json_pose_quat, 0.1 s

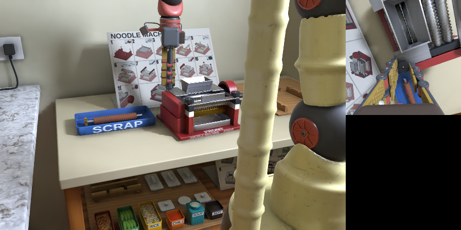R 602 116 133, 0 3 -100, -97 24 1, 26. Camera -359 430 432, 87 -30 -38, -32 -95 0
{"arm": {"position": [0.602, 0.116, 0.133], "rotation": [0.006, -0.616, 0.787, 0.011], "gripper": 0.026}}

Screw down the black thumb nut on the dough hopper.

{"arm": {"position": [0.601, 0.110, 0.133], "rotation": [0.001, -0.379, 0.925, 0.002], "gripper": 0.040}}
